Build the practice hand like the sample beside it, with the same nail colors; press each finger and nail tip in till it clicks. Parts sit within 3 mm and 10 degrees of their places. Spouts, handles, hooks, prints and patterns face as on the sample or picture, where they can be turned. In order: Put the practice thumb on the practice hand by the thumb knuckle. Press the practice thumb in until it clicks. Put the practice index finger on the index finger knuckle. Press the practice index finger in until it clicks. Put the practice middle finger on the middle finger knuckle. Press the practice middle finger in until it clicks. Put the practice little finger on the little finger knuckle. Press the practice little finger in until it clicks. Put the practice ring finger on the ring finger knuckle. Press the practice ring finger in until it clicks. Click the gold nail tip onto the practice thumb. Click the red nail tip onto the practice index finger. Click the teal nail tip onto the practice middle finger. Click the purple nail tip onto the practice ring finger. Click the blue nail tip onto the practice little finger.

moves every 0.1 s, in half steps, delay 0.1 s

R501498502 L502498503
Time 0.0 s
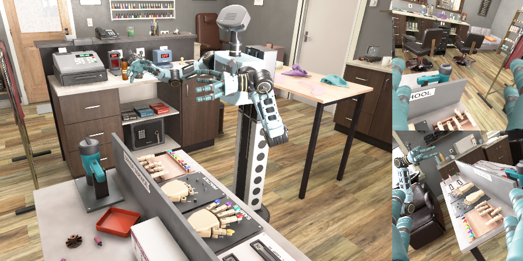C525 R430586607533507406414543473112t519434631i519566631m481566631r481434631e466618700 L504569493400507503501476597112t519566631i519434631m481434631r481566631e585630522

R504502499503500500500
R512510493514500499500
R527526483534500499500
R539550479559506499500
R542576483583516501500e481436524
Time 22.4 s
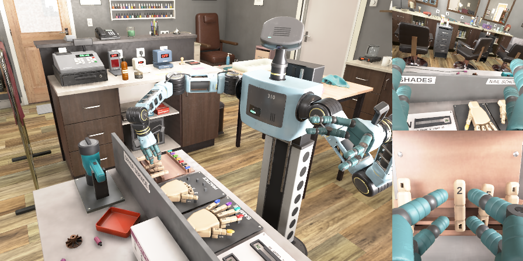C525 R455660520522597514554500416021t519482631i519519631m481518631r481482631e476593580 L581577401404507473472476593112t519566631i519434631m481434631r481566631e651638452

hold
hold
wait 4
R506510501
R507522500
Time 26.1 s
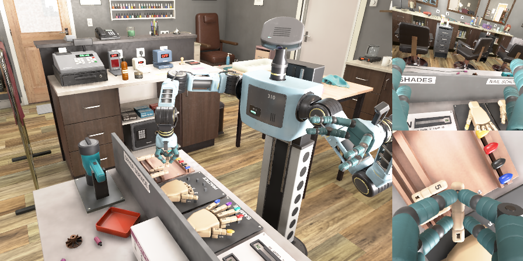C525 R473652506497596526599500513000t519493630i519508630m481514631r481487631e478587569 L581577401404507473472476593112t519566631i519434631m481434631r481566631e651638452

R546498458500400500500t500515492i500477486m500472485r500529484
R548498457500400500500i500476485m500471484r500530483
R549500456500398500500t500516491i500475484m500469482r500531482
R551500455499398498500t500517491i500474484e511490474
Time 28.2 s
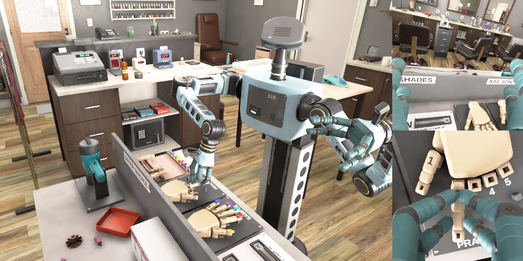C525 R503660478475596492467499594000t519493630i519508630m481514631r481488631e486589550 L581577401404507473472476593112t519566631i519434631m481434631r481566631e651638452

R501516504
R501512504
R500512503
R500510503
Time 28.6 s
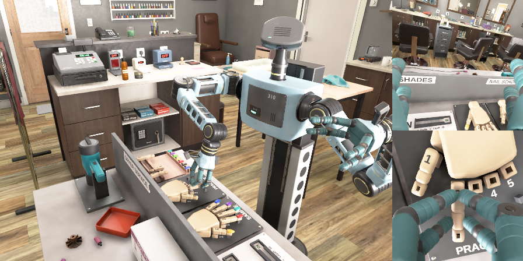C525 R503663478472596491466499594000t519493630i519508630m481514631r481487631e486590550 L581577401404507473472476593112t519566631i519434631m481434631r481566631e651638452

R502512503t500513493i500478488m500473486r500527485
R502506503t500512494i500480489m500475488r500525487
Rt500511495i500481490m500476488r500524488
R502500503500500500500t500513493i500479488m500473486r500527485
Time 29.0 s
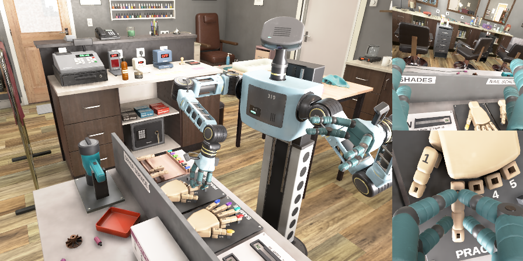C525 R503665478472596491466499594000t519493630i519508630m481514631r481487631e486591549 L581577401404507473472476593112t519566631i519434631m481434631r481566631e651638452

Rt500515492i500476485m500471483r500530483
Rt500517491i500473483m500468481r500532480
Rt500513493i500479488m500475487r500525486
Rt500504498i500493497m500491497r500509497
Rt500499500i500501500m500501500r500499500
R500498503500500500500t500496500i500503500m500503500r500497500
R500498503t500494500i500506500m500505499r500495499
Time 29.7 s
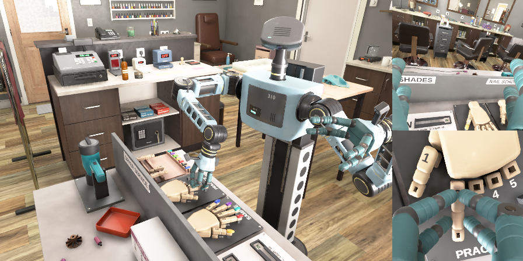C525 R503665478472596491467499594000t519492629i519508630m481515632r481486632e486591549 L581577401404507473472476593112t519566631i519434631m481434631r481566631e651638452

Rt500492501i500508501m500505499r500495499
Ri500507501m500502500r500497500
Rt500496501m500499500r500499500
Rr500501500
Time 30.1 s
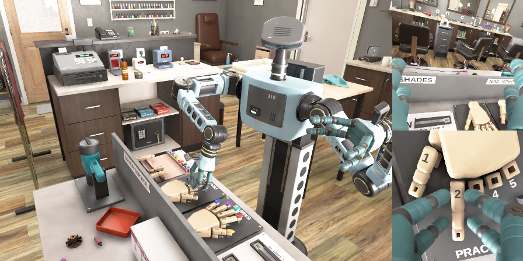C525 R503665478472596491467499594015t519484630i519516631m481519631r481481631e486591549 L581577401404507473472476593112t519566631i519434631m481434631r481566631e651638452

Rm500499500r500501500
hold
R501490502
R501480502
R500470503
R501468504
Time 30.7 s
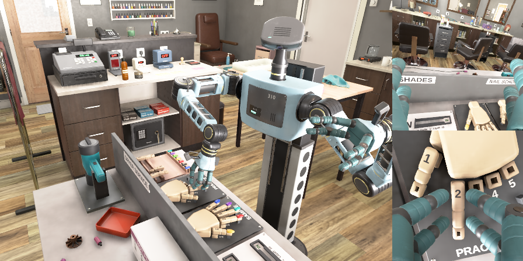C525 R503663478472596491467499594018t519483631i519517631m481518631r481482631e486590549 L581577401404507473472476593112t519566631i519434631m481434631r481566631e651638452

R500476503
Rt500499500
hold
R500498503
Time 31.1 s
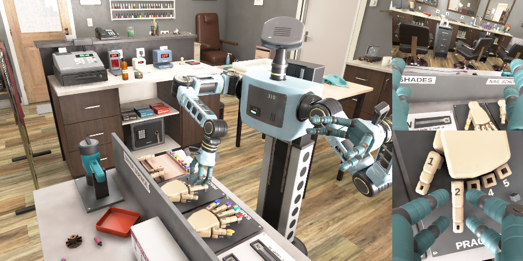C525 R503659478472596491466499594018t519483631i519517631m481518631r481482631e486588550 L581577401404507473472476593112t519566631i519434631m481434631r481566631e651638452

hold
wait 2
R490496500498500507500t500504500i500496500m500495500r500505500
R479494495495500514500
R472492493491500522500t500504500i500496500m500495500r500505500
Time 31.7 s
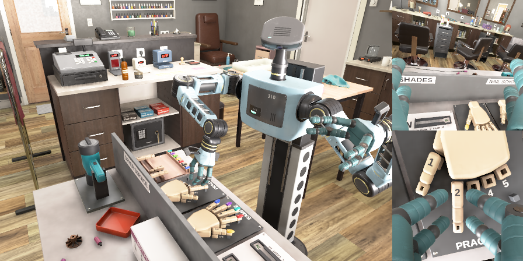C525 R503659478471595491467499594017t519483631i519517631m481517631r481483631e486588550 L581577401404507473472476593112t519566631i519434631m481434631r481566631e651638452

R471492491491500524500t500504500i500496500m500495500r500505500
R472496493491500524500t500504500i500496500m500495500r500505500
R474500495491500522500t500504500i500496500m500495500r500505500
R480506497494500515500t500504500i500496500m500495500r500505500
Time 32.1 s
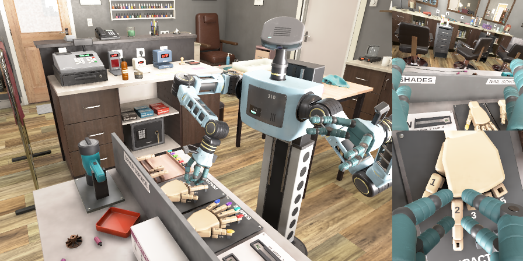C525 R497658476459590486467499594007t519488631i519512631m481511631r481489631e487586549 L581577401404507473472476593112t519566631i519434631m481434631r481566631e651638452

R487512500t500504500i500496500m500495500r500505500
R494516499t500504500i500496500m500496500r500504500
R498518501t500504501i500496501
R500518503t500507497i500488495m500487494r500514494
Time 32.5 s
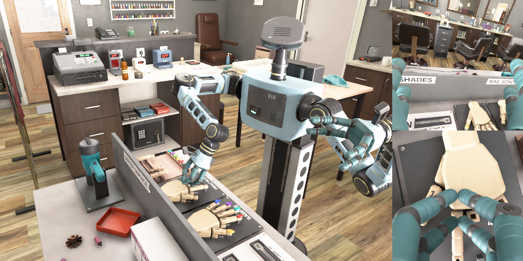C525 R495659475453587484467499594000t519493631i519507631m481507632r481493632e487587548 L581577401404507473472476593112t519566631i519434631m481434631r481566631e651638452

R501518504t500519489i500472482m500470481r500530481e502504496
R501524504t500514492i500478487m500475486r500524487e502506496
R500528503t500507497i500488494m500485493r500513494
R500530503t500501499i500497498m500493497r500504498
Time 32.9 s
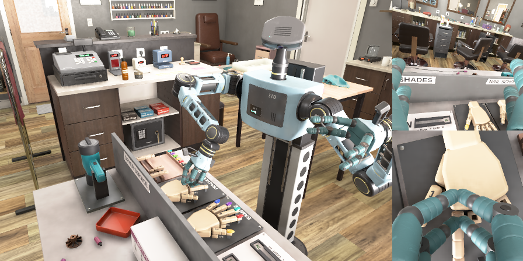C525 R495661475452586483467500594000t519495630i519505631m481507632r481496630e487587548 L582576401404507473472476593112t519566631i519434631m481434631r481566631e651637452

Rt500501499
Rt500501499i500497498r500502500
Rm500492497r500502500
Rm500493497
R500522507t500501499r500501500
R499504508t500498499i500501499m500498498r500497501
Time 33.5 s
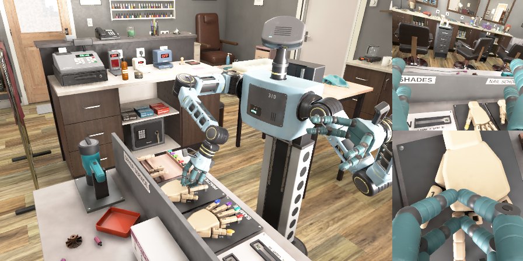C525 R494661475453587483467500594000t519494630i519507631m481508632r481497628e487587548 L582577401404507473472476593112t519566631i519434631m481434631r481566631e651637452

R495482514t500491500i500508500m500507499r500488502
R483462525t500488501i500513501m500513500r500483503
R473446537r500485502
R461452554498498504500m500507501r500492501
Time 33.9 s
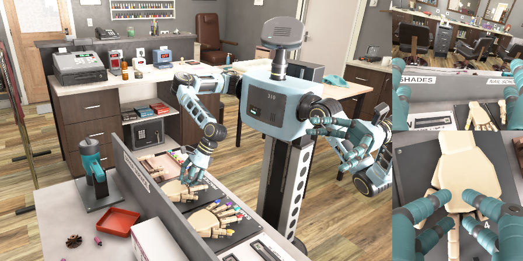C525 R492657477453587484467500594015t519484631i519515631m481516631r481485631e486586550 L581577401404507473472476593112t519566631i519434631m481434631r481566631e651637452

R448466568498494507500m500502500
R435480580496492511500i500501500
R427490589495490514500
R423496597495490514500i500499500r500501500e475488618
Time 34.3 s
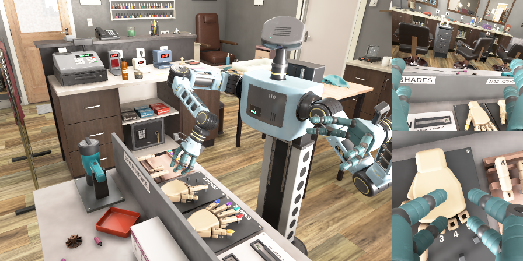C525 R483652489450584480463500593022t519481631i519519631m481520631r481480631e480581564 L581577401404507473472476593112t519566631i519434631m481434631r481566631e651637452

R422498600495488514500m500499500
R422498600495488514500
R422498600495488514500t500501500r500501500
R422500600494488515500
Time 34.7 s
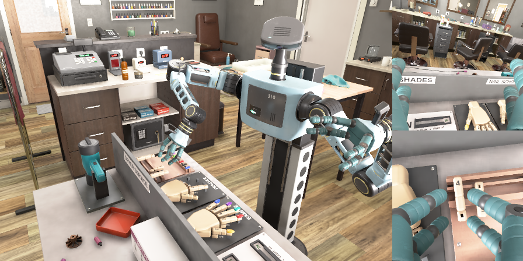C525 R468651506445579473456500590021t519481631i519519631m481519631r481481631e477580586 L581577401404507473472476593112t519566631i519434631m481434631r481566631e651638452

R422500600494488515500
R422504600492488513500e544556644
R423506597494490512500e554562634
R431516588496494511500e555550604
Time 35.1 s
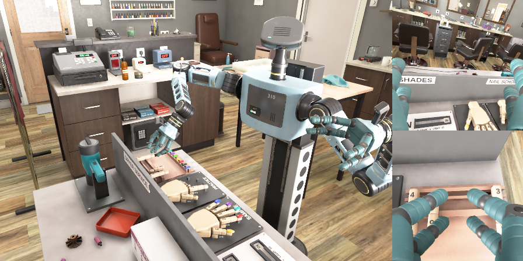C525 R454651523441573465449501586020t519482631i519518631m481519631r481482631e481586613 L581576401404507473472476593112t519566631i519434631m481434631r481566631e651637452

R443526574498496507500
R461534549498498504500
R480534527
R491524512
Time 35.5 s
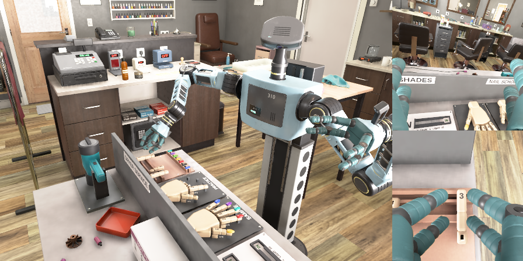C525 R445656535440570462446500584020t519482631i519518631m481519631r481482631e490594628 L581576401404507473472476593112t519566631i519434631m481434631r481566631e651637452

hold
R501502502
hold
hold
R502510499
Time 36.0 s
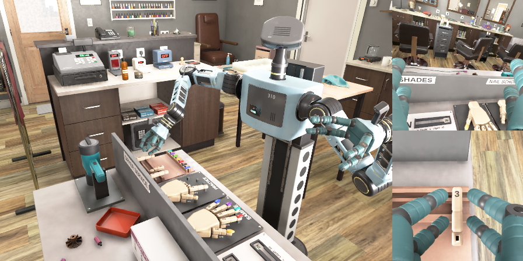C525 R444658536439570462447500585020t519482631i519518631m481519631r481482631e490594628 L581576401404507473472476593112t519566631i519434631m481434631r481566631e651637452

R502522499
R502528499
R501526502
R501516502
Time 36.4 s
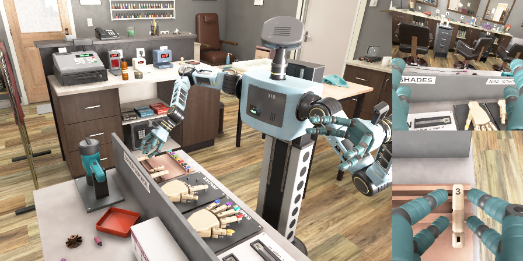C525 R444662536439570462447500585020t519482631i519518631m481519631r481482631e489595627 L581577401404507473472476593112t519566631i519434631m481434631r481566631e651637452

hold
hold
hold
R501500502t500505500i500494500m500495500r500505500
hold
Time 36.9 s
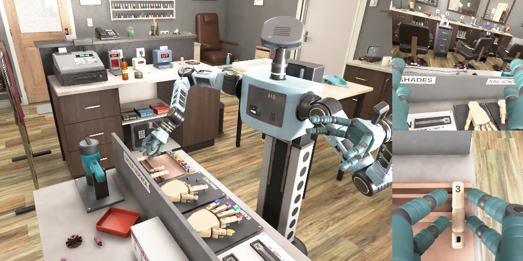C525 R444663536439570462447500585020t519482631i519518631m481519631r481482631e489595626 L581577401404507473472476593112t519566631i519434631m481434631r481566631e651637452

Rt500505500i500494500m500495500r500505500
Rt500505500i500494500m500495500r500505500
Rt500505500i500494500m500500499r500500499
Rt500505500i500494500r500499500
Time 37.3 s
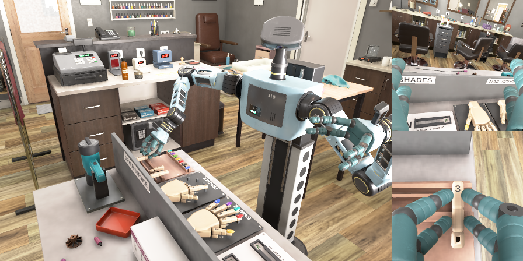C525 R444663536439570462447500585006t519489631i519511632m481515632r481486632e489595626 L581577401404507473472476593112t519566631i519434631m481434631r481566631e651637452

Rt500505500i500494499m500500499
Rt500502500i500498500m500498500r500502500
Rt500504498i500492496m500490497r500510497
Rt500511494i500482490m500480492r500521491
R501496502t500512493i500479488m500478490r500522489
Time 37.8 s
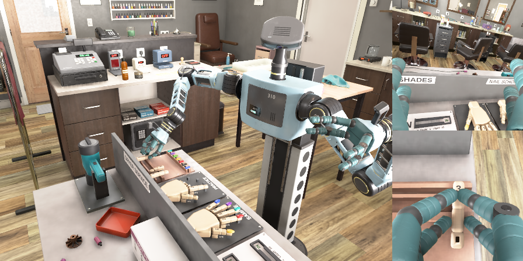C525 R444663536439570462447500585000t519493631i519507631m481515631r481486631e489595626 L581577401404507473472476593112t519566631i519434631m481434631r481566631e651637452

R501486502t500505497i500490495m500489495r500512495
R501472502t500499500i500498499m500496499r500504499
R504456499
R511442494r500504498
